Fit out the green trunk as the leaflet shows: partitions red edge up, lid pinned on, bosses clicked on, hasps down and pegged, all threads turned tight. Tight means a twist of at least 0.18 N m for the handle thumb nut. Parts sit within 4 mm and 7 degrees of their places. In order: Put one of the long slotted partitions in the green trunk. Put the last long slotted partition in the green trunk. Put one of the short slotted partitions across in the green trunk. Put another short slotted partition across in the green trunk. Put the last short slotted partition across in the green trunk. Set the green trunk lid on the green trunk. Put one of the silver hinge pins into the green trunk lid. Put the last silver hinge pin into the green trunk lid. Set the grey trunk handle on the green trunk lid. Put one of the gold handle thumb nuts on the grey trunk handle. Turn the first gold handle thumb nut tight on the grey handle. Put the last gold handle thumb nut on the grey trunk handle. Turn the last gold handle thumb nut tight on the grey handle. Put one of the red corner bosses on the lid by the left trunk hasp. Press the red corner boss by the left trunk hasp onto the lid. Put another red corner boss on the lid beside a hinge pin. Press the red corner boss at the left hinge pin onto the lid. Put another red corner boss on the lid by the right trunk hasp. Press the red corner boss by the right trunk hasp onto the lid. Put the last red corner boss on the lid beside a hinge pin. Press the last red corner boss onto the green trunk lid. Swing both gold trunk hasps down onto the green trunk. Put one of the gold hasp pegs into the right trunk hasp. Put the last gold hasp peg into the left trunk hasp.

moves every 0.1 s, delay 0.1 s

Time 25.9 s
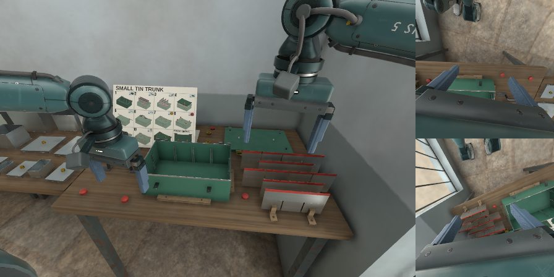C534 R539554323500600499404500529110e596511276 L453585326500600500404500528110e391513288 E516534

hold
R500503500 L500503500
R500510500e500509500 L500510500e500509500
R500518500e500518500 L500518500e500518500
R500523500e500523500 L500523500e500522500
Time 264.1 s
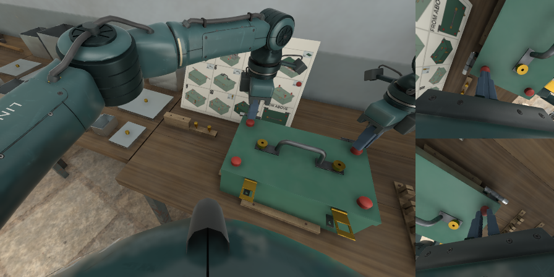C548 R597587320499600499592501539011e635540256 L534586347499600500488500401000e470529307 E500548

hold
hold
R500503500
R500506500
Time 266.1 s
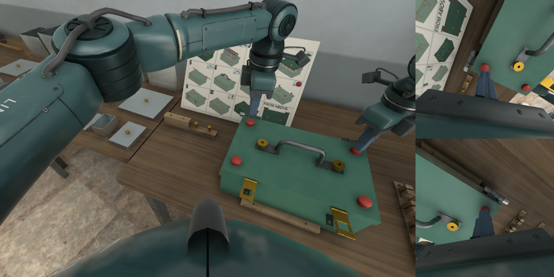C548 R597588321500600499592501539000e635540257 L534581347499600500488500401000e471527308 E500548

R492478535 L499488500
R490481544
R491485546 L500501500
R492486543
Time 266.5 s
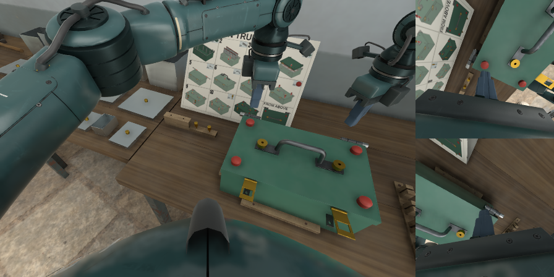C548 R593580336500600499592501539000e630539270 L534576347499600500489500401000e471524307 E500548

R494489532
R496493520
R498497510
hold
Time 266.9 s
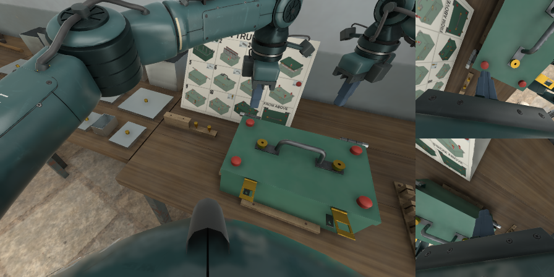C548 R591576349500600499592501539000e622537282 L534576347499600500489500401000e471524307 E500548

hold
hold
B499498496
B495492483
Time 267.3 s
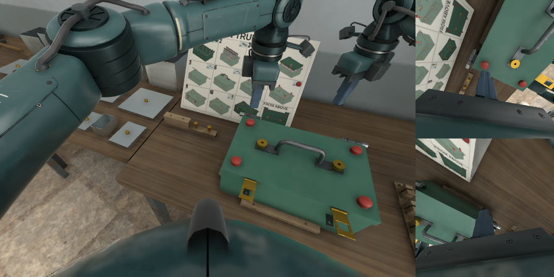C548 R591576349500600499592501539000e621537283 L534576347499600500489500401000e471524307 E500548

B489483467
B485476454
B482473446
B482474446
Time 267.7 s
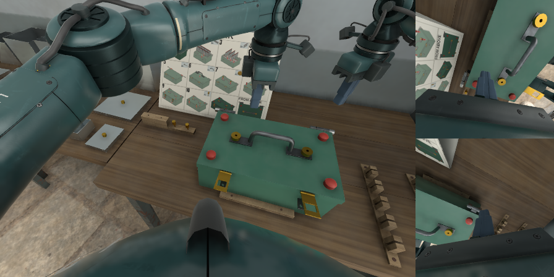C548 R591576349500600499592500539000e618537286 L534577347499600500488500401000e467524307 E500548

B484477452
B489482463
B494490479
hold
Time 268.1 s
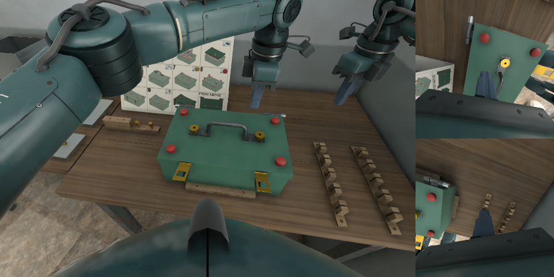C548 R591576349499600499592501539000e620537284 L534576347498600500488500401000e469525307 E500548

hold
hold
hold
hold
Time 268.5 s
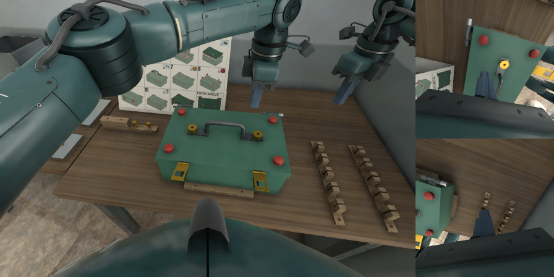C548 R591576349500600499592501539000e621537283 L534576347499600500489500401000e471524307 E500548

L500500500
hold
hold
R495501496500494500519
R489501490500486499500 L499500499500501500519
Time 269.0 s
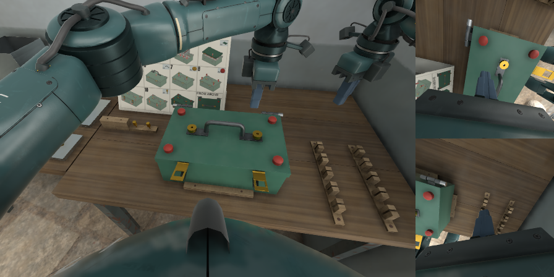C548 R591576349500600499592501540000e621537283 L534576347499600500489500401000e471524307 E500548

R482502484500476498500 L494500495501506501500
R475502478500467498500 L487500489502512501500
R469503473500460497500 L477501481503522502500
R466503470500455497500 L468501474504531503500
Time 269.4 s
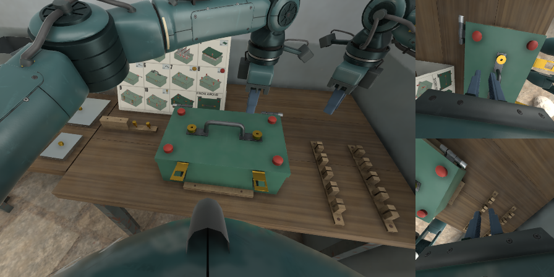C548 R582577341503600500568498574019e622538281 L530577343498600502475502403019e466524308 E500548

R464504469500454497500 L461501468505537504500e449491504
R464504469500454497500 L457501464505541505500e447491500
R463504469500453497500 L455502461505544505500e446492496
R463504469500453497500 L454502461505545505500e447494492
